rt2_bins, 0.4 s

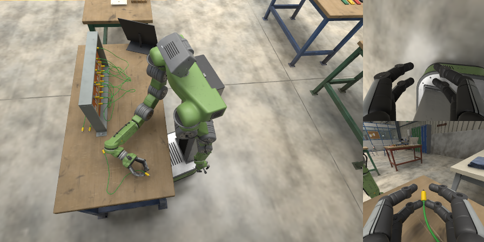R 345 257 912, -54 79 -29, 82 57 0, 22, tips 18 -19 147, 18 19 146, -18 9 143, -18 -9 143. L -146 275 411, -27 11 -96, 96 1 -27, 40, tips 18 28 147, 18 -28 147, -18 -28 147, -18 28 147. Base. Camera 352 597 2112, -26 -43 -87, -92 39 8

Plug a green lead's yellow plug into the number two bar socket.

0 141 98 132 124 126 31 210 128 128 128 128 128 128 128 128 128 128 128 128 128 128 128 128 128 128 173 128 128 128 128 128 128 128 128 128 128 128 128 128 128 128
